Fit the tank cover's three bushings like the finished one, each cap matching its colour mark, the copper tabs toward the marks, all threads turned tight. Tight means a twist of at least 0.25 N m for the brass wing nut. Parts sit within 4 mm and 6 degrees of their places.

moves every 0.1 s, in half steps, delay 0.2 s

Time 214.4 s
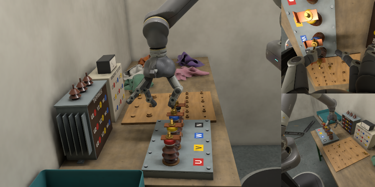C520 R512602499500600500404500529042t500467675i530621660m500533678r470623659e594479514

R505500438501466499500t500496501
R481502438500466500500
R461502455500468500500t500496501
R449500477500468500500
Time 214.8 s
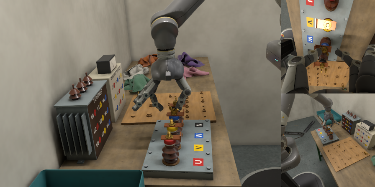C520 R514602487500600500400500503045t500465676i530621660m500533678r470623659e594480511

R450500508500466500500
R463500531499466501500
R488500543499468501500t500503499
R514500544499468501500t500504499
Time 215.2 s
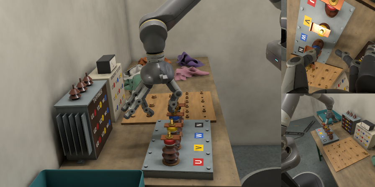C520 R505602486500600500403500477049t500461677i530621660m500533678r470623659e587486513

R538500533500466500500
R555498512500466500500
R555500480500466500500
R545500461500470500500t500497501
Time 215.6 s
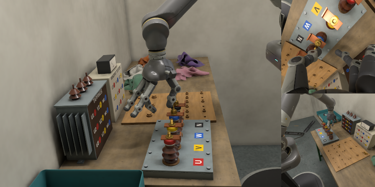C520 R511602492500600500412500453042t500467675i530621660m500533678r470623659e590480519

R527502470501482499500t500496501
hold
R500500497t500497500
Rt500499500
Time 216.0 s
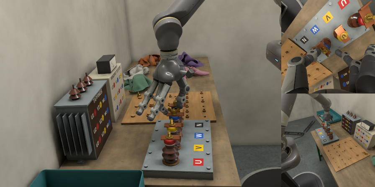C520 R518602487500600500420500440046t500464676i530621660m500533678r470623659e593477518

hold
R501498507500498500500
R504498513
R505498514500498500500t500501500i500503497r500500499
R504500513500498500500t500504500m500496500r500502498
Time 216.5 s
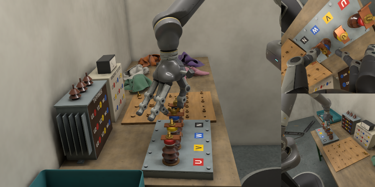C520 R518602488500600500420500439047t500463676i530621660m500533678r470623659e593477518

R501500510500498500500t500512500m500488500
R501502504500498500500t500512500
R501502501500498500500t500503499m500495499r500503497
Rt500513496i500501499m500481493r500499500
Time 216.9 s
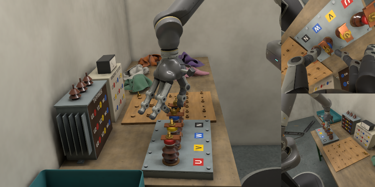C520 R518602490500600500421500438035t500469676i530621661m500527678r470622660e594476520

R500502500t500502499i500504496m500497499r500503497
Rt500513496i500502498m500483494r500501499
R500502500500504500500t500499502i500505495m500507504r500506495
R500502500500510500500t500504500i500504497m500495499r500504496
